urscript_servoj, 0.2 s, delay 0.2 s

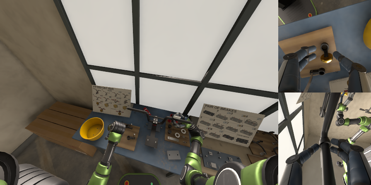R joints 36 7 71 123 -87 161, 489 -265 1013, 6 92 38, -91 20 -36, 28, tips 0 -23 145, 12 24 146, -12 21 145. L joints -16 -9 118 -38 -92 -116, 424 194 856, 0 0 -100, 56 83 0, 44, tips 0 31 146, 12 -30 147, -12 -30 147. Torso joints 642. Base. Camera 115 0 1652, 72 1 -69, 1 -100 0
servoj([0.6208, 0.1143, 1.2327, 2.1522, -1.5147, 2.8046]) # right
rq_move(198) # right
set_thumb([0.000, -0.023, 0.145]) # right
set_index([0.012, 0.024, 0.146]) # right
set_middle([-0.012, 0.021, 0.145]) # right
servoj([-0.2740, -0.1632, 2.0524, -0.6559, -1.6107, -2.0162]) # left
rq_move(166) # left
set_thumb([0.000, 0.031, 0.146]) # left
set_index([0.012, -0.030, 0.147]) # left
set_middle([-0.012, -0.030, 0.147]) # left
set_torso([0.642])
set_base([0.000, 0.000, 0.0000])

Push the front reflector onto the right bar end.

servoj([0.6241, 0.1162, 1.2314, 2.1510, -1.5165, 2.8064]) # right
rq_move(188) # right
set_thumb([0.000, -0.025, 0.145]) # right
set_index([0.012, 0.025, 0.146]) # right
set_middle([-0.012, 0.024, 0.146]) # right
rq_move(167) # left
set_index([0.012, -0.029, 0.147]) # left
set_base([0.000, 0.000, -0.0001])
